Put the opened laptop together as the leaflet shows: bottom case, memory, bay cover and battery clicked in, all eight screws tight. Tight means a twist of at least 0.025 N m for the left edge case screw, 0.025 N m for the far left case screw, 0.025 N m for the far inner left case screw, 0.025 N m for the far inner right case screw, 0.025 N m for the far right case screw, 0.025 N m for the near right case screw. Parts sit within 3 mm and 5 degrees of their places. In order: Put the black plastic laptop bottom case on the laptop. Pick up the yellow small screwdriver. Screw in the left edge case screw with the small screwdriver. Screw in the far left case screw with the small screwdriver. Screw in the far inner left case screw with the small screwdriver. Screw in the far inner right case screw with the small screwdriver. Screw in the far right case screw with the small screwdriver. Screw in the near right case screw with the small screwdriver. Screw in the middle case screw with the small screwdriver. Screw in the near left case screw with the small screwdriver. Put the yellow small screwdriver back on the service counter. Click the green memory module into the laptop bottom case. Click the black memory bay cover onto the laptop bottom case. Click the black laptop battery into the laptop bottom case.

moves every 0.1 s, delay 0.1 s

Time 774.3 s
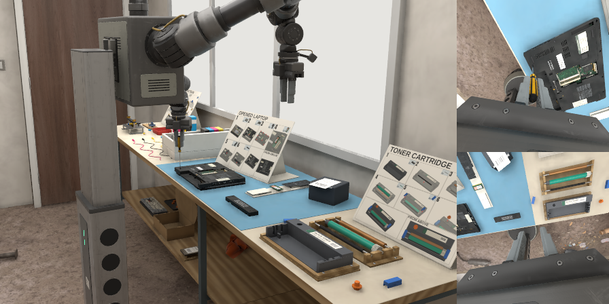C514 R546560650500600500548500412030e541470592 L441632796500600501595500469014e397528819

L499502499500563501500e503496501
L498502499500563500500
L498502501499563500500
L498502501499562500500e502496500
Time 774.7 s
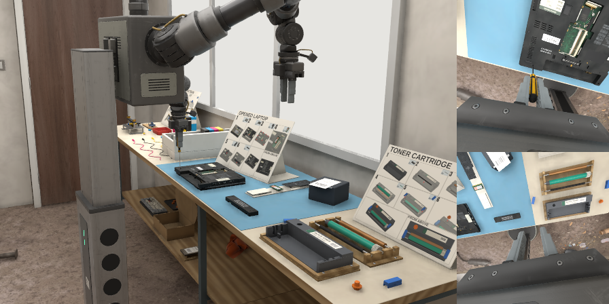C514 R546560650500600500548500412030e541469593 L441632796500600501539501408014e397527819

L499502501499562501500
L499502501500562501500
L500502502499562501500
L499502502499563500500
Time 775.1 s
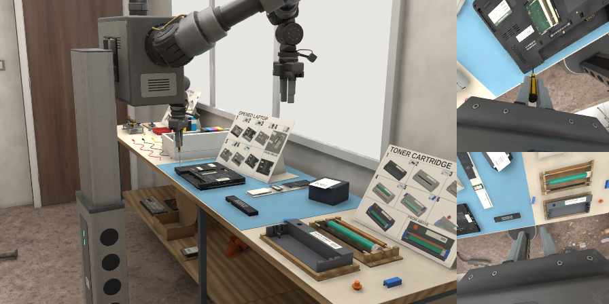C514 R546560650500600500548500412030e541470592 L441632797500600501456501410014e398525820

L499502501500559500500e505496500
L500502500500539500500
hold
L500502500500504501500
